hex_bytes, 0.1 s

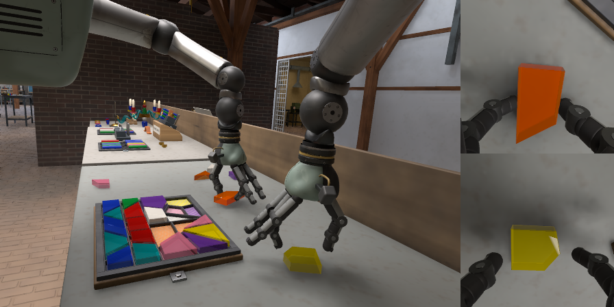R 145 249 493, -4 100 0, -100 -4 -6, 74, tips 0 -47 145, 23 98 133, 0 45 147, -23 97 134. L 10 269 797, 4 100 -3, -83 5 55, 38, tips 0 30 145, 23 -91 139, 0 -26 146, -23 -94 137. Base. Camera 298, 1 19 98, 100 -5 0

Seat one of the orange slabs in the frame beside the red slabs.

80080080080080080067F80080080080080080080080080080080080080B7F87577FF80281CD0280080080080080C80980080080080081B80E800800800
